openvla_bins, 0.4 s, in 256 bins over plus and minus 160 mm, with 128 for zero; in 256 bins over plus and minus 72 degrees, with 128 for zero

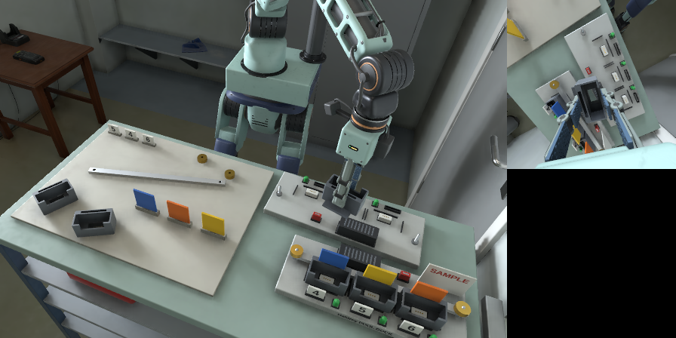R 197 45 789, -5 71 70, 58 -55 60, 43. Base. Camera 1616, 5 -72 -70

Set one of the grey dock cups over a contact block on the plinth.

199 128 150 128 117 118 62 128 128 128
